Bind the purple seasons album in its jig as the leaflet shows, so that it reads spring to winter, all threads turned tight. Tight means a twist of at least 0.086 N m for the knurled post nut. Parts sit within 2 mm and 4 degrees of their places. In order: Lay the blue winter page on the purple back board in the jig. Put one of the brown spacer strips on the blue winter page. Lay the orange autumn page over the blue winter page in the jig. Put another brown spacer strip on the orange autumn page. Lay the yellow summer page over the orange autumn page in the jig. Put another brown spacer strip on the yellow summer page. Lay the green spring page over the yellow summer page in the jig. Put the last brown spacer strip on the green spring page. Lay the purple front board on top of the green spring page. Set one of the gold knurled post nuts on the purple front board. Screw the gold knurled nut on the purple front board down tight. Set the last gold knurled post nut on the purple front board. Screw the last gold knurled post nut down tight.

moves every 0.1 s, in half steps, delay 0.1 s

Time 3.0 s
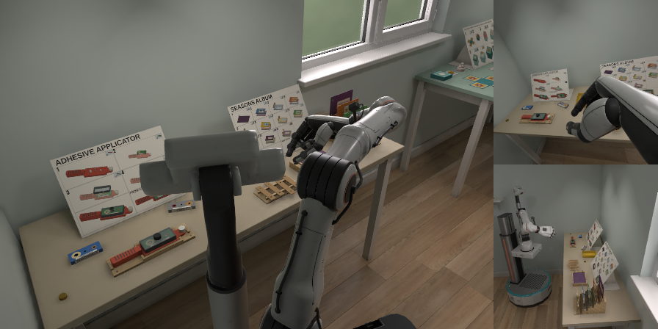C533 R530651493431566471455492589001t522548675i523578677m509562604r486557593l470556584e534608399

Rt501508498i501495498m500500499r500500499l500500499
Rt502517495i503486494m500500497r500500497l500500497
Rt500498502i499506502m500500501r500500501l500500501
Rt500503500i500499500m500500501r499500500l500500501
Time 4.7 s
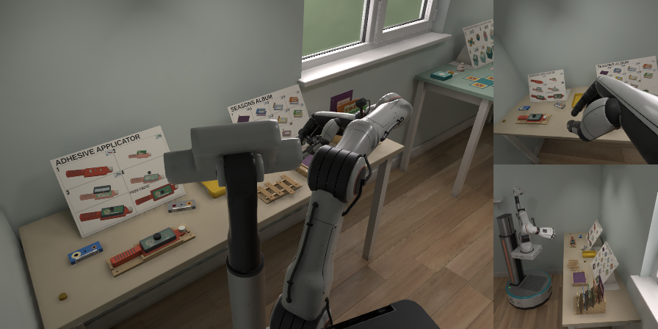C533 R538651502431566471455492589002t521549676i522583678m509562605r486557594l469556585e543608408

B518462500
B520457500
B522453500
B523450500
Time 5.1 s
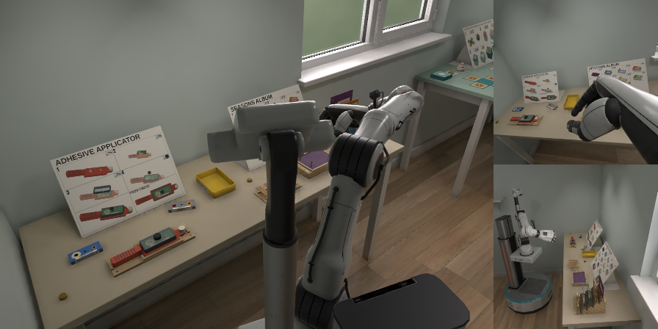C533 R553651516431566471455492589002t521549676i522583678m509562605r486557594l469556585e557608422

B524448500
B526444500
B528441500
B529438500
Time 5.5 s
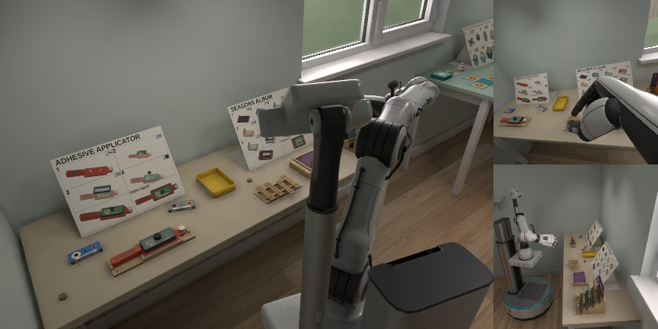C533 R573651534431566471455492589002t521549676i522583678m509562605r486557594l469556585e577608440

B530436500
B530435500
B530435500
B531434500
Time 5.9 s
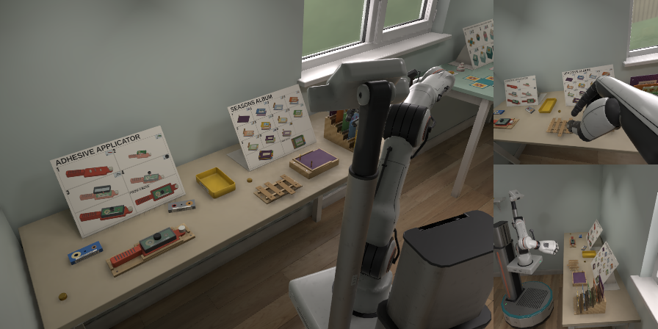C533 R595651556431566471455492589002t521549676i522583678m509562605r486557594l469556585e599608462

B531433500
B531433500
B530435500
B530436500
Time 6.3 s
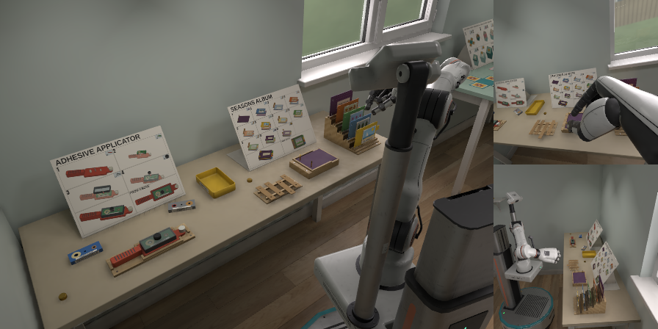C533 R619651578431566471455492589002t521549676i522583678m509562605r486557594l469556585e623608484

B530437500
B529438500
B527441500
B526443500
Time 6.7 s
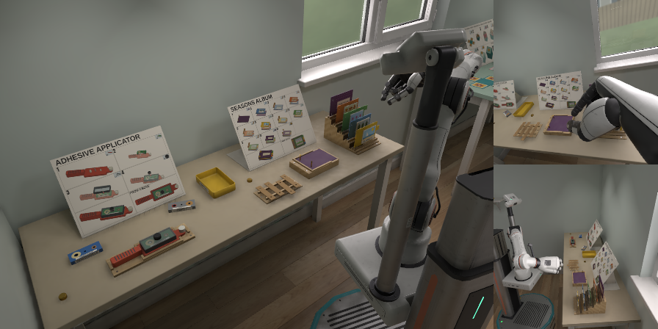C533 R640651599431566471455492589002t521549676i522583678m509562605r486557594l469556585e644608504

B525447500
B524450500
B521454500
B519458500
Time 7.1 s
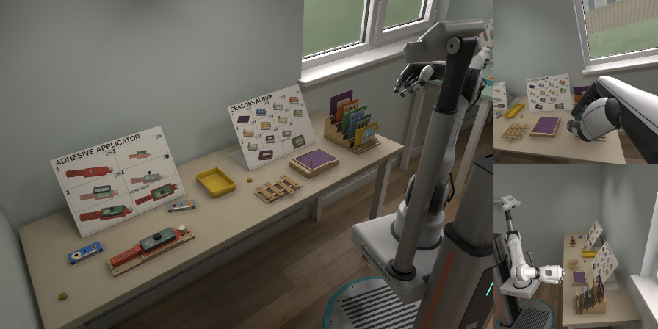C533 R658651616431566471455492589002t521549676i522583678m509562605r486557594l469556585e662608521

B518462500
B516466500
B513472500
B511477500
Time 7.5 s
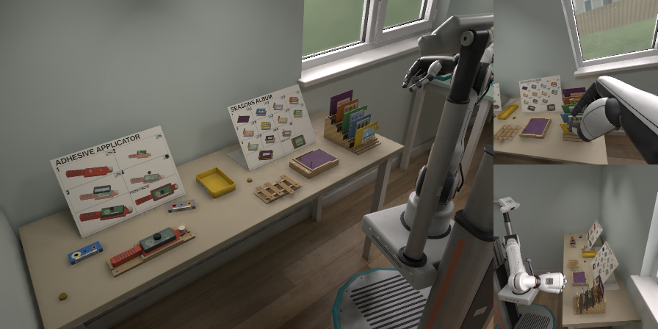C533 R670651627431566471455492589002t521549676i522583678m509562605r486557594l469556585e674608533

B509481500
B506486500
B504492500
hold
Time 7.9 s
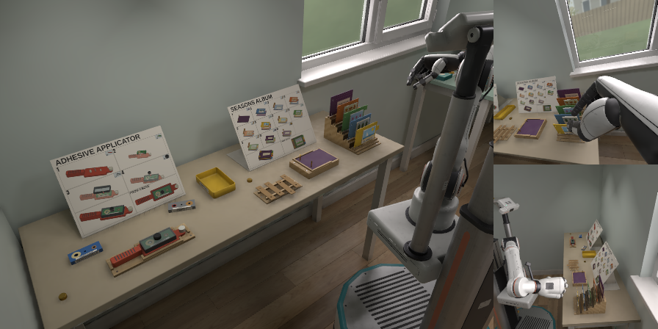C533 R675651632431566471455492589002t521549676i522583678m509562605r486557594l469556585e679608537

hold
hold
hold
R498502500
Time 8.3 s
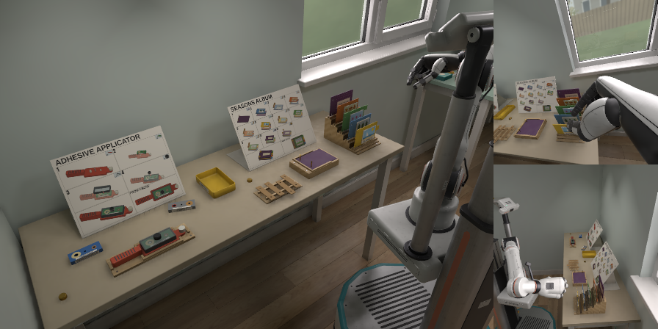C533 R675651632431566471455492589002t521549676i522583678m509562605r486557594l469556585e679608538

R487516509
R476532521
R468546531
R462554538
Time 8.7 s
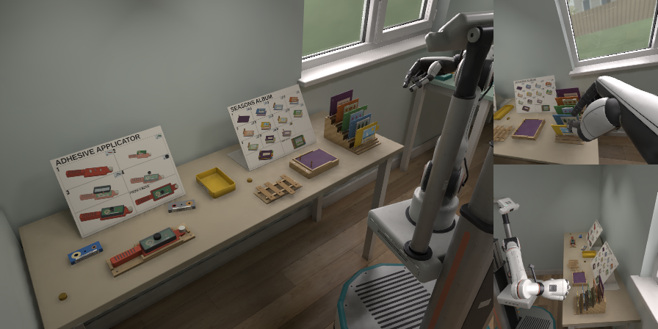C533 R670657636431566470455492589002t521549676i522583678m509562605r486557594l469556585e679609540

R460560540
R460562540
R460562540
R460560540
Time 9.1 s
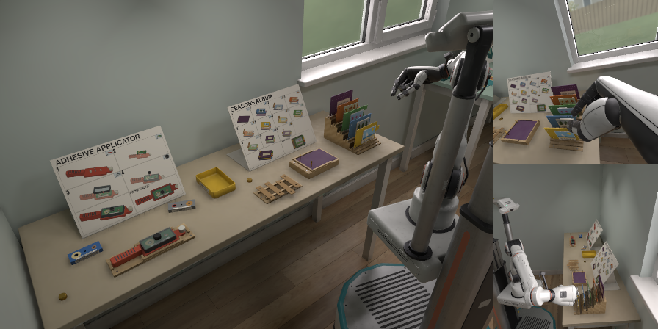C533 R662671645431566470454493589002t521549676i522583678m509562605r486557594l469556585e679612547

R464556541
R466552539
R469548536
R472542532
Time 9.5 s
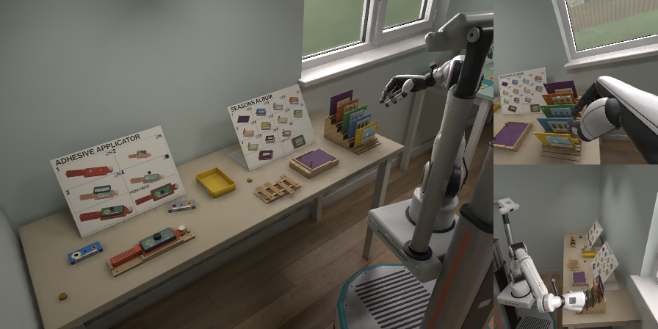C533 R654683654431566470454493589002t521549676i522583678m509562605r486557594l469556585e679616555

R477534525
R481528518
R486518507
R490508500
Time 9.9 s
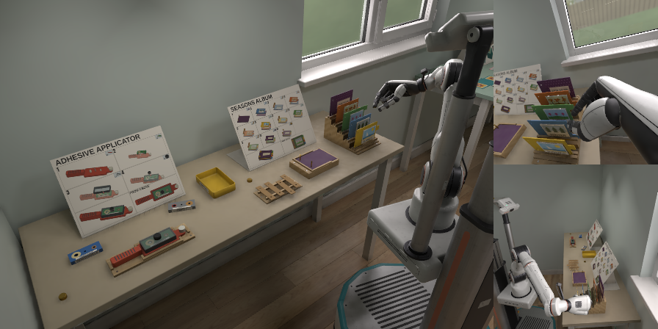C533 R650690659431566470454492589002t521549676i522583678m509562605r486557594l469556585e679619559

R495502497
hold
hold
hold
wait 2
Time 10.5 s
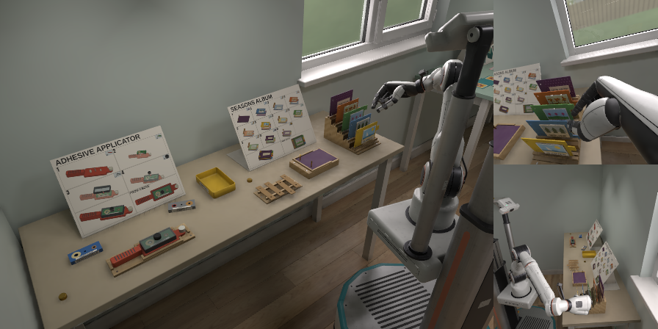C533 R649690659431566471455492589002t521549676i522583678m509562605r486557594l469556585e678618559

R501498496
hold
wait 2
R485512492
R473524485500500498500
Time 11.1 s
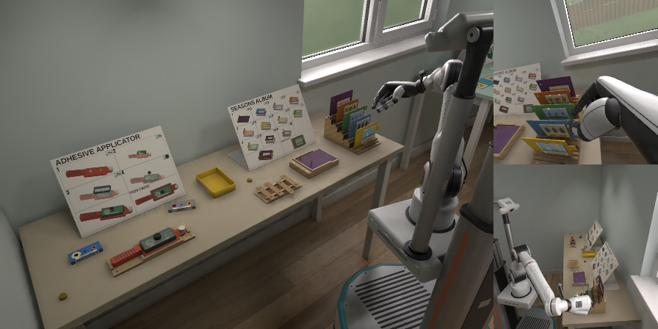C533 R649690659431566471455492589002t521549676i522583678m509562605r486557594l469556585e678618559

R467530484
R471524485
R476520488
R483514492
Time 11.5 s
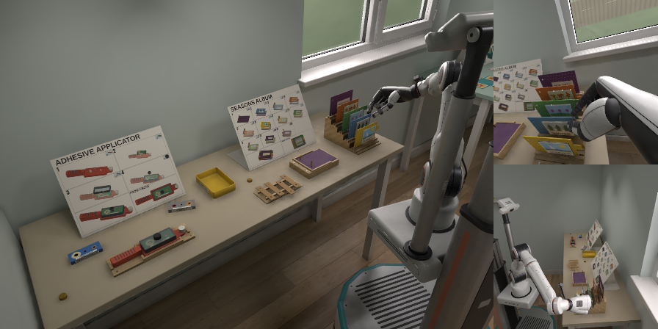C533 R643697656431567471455492589002t521549676i522583678m509562605r486557594l469556585e676617557

R491508494
hold
hold
Rt500502500i500497500
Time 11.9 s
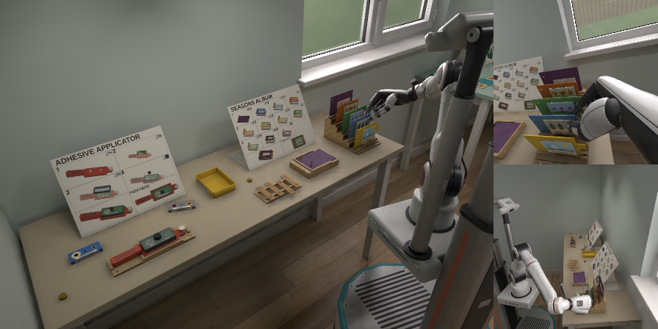C533 R641699655431567471455492589002t521549676i522583678m509562605r486557594l469556585e675617557

Rt500505500i500495500
Ri501495500
Rt500504500i501494500
Rt500504500i501495500
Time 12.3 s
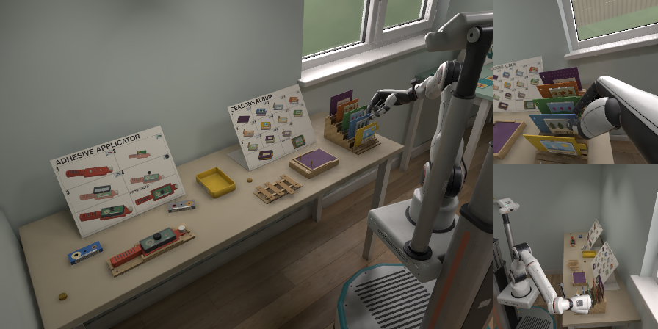C533 R641699655431567471455492589000t521554677i523578679m509562605r486557594l469556585e675617557

Rt501506498i501493497
Rt502521492i503479491m500500496r500500496l501500497
Rt504534485i506467483l501501496
Rt505538482i508463480m500500495r500500496
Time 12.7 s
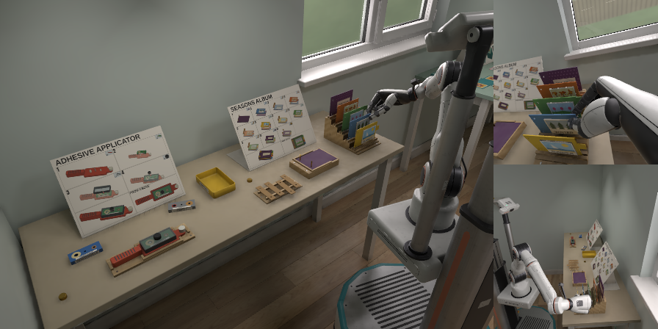C533 R641699655431567471455492589000t522556676i523576678m509562602r486557591l470556582e675617557

Ri508462481m500500495r500500496l501501496
Rr500500496
Rm500500496r500501496l501501497
Ri508463480m500500496r500501496l500501497
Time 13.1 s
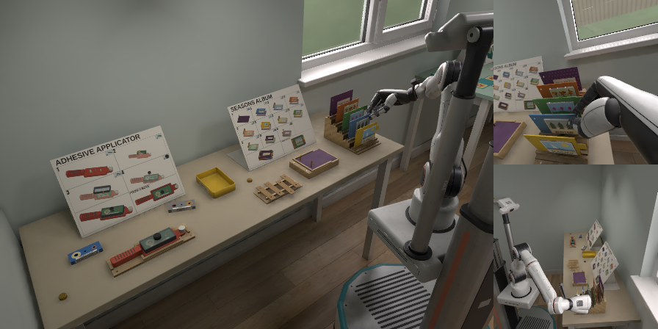C533 R641699655431567471455493589000t522556676i523576678m509562597r486557586l470557578e675616557

R498496500
R492486498501500494500m500500496r500501496l500501497
R487474495505500487500m500500496l500501497
R483460492511500480500
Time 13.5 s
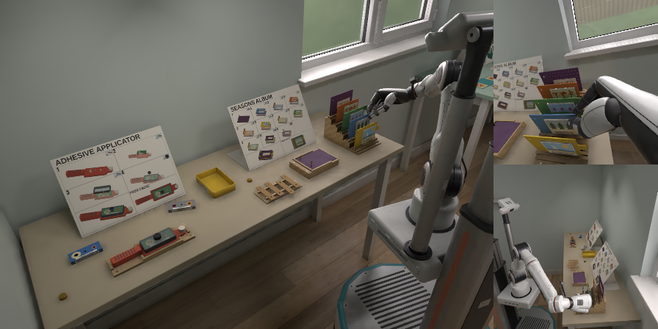C533 R640696655435570472455494589000t522556676i523575678m509562592r486558582l469559574e673615555

R486456490516498475500m500501497r499502498l500501498
R493452494517496471500
R501454502516496467500
R508458508516496467500
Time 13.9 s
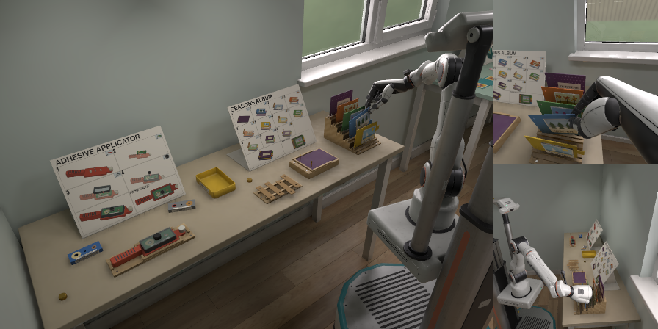C533 R639688655452585479451494587000t521556676i523575678m509563589r486560580l469560572e668609545

R509460506518496467500
R499466498520498468500
R484470488520500468500
R467476474522500470500
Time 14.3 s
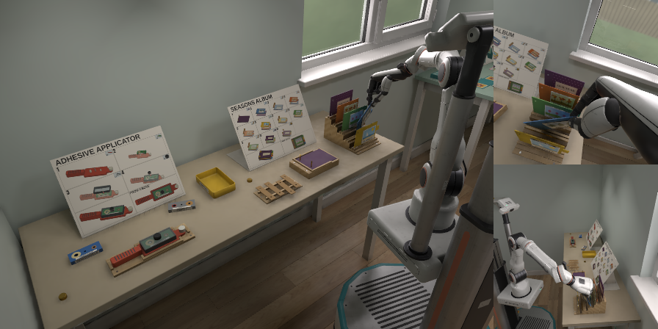C533 R640681656475596491449495586000t519557675i524574677m509563589r486560580l469560572e664605535

R457480465523500471500
R450484459522500468500
R446492458522500468500
R446500458522500468500
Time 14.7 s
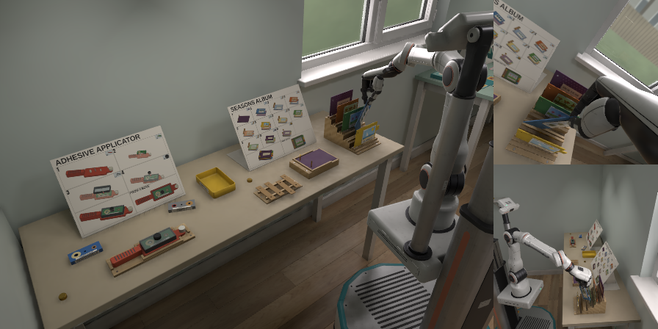C533 R631677649498600508447492585000t519558675i524574677m509563589r486560580l469560572e660602516

R448506459520500470500
R452512462519498472500t508535483i507465481m500501500r500501499
R455518465517498473500
R458522467516500475500
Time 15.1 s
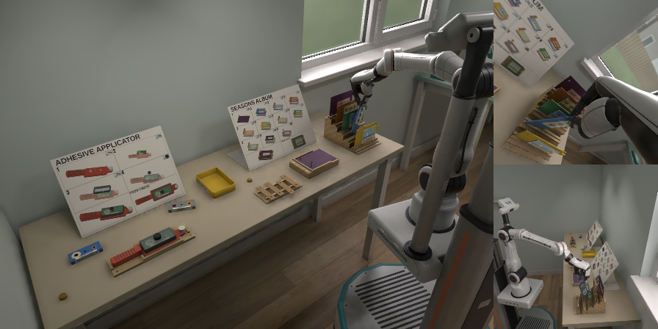C533 R622676642519595524445490583000t520558675i524574677m509564589r486561579l469560572e662602504

R462528470514500477500
R466532471514500477500
R467536474512500476500
R467542474512500476500t507535484i507464481
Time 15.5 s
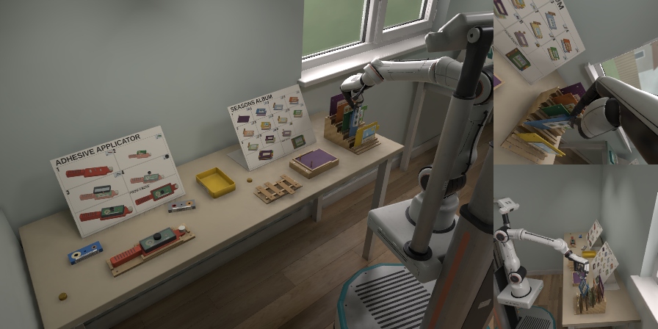C533 R613678636535587536443489581000t519558675i524574677m509564589r486561579l469560572e665602502

R471544475514502477500
R475546477514502477500
R479534485513500480500
R490518491
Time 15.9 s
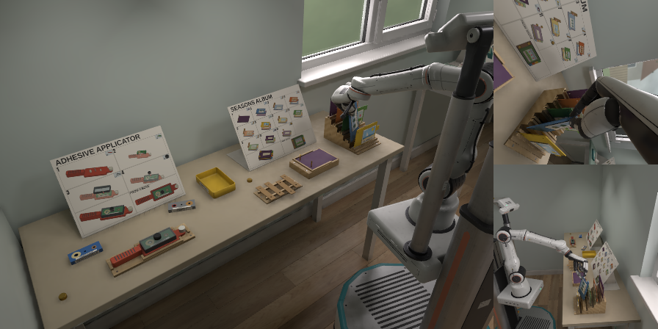C533 R607684632548575545441489580000t518558675i524574677m509564589r486561579l469560572e664602506

hold
R504504499498502500500t508534485i507466482
Rt509533485
Rt509535484i507464481
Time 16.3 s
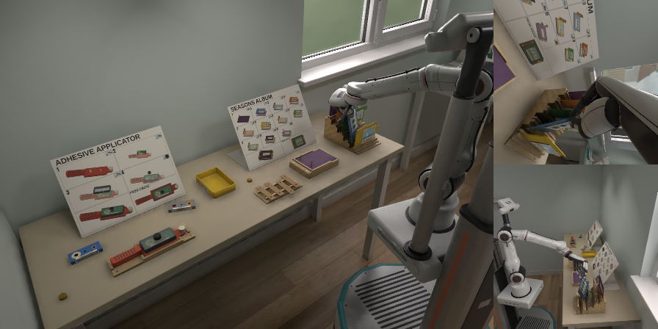C533 R607685632549574545441490580000t517558675i524574677m509564589r486561579l469560572e664602506

hold
R504500501
R504496501
R504492501500502502500t509530487i506469485m500500499
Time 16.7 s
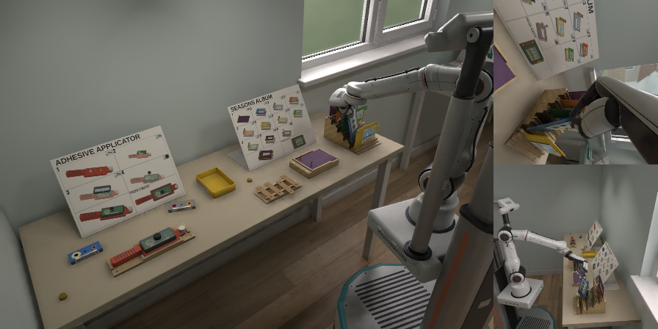C533 R607685632549574545442490581000t518558675i524574677m509564589r486561579l469560572e664602506

R504490501501506502500t508523491i504476489m500500498r500502498l500500499
R502492500503508505500t507517495i503482493m500501497l500501498
R500496500503510505500t507515495i503485494m500500499l500500499
R502496500505510505500r499500500
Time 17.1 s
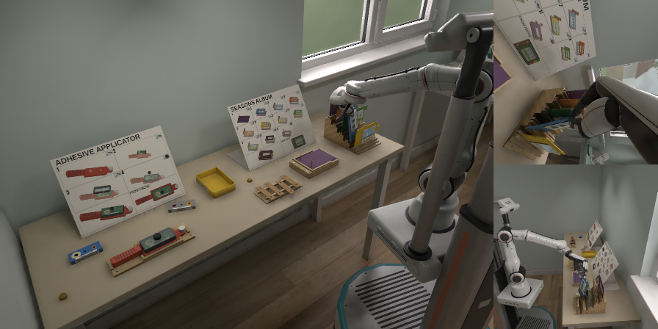C533 R607683632549575544446487583000t518557675i524574678m509565587r486562578l468560571e664602507

R502498500505510505500t507519493i503481492m500499502l501499501
R502498500505512505500t507521492i503479491r500499501
R500498500505512505500t507523491i503477490
R500496500505510505500t507527489i503473487l501500501
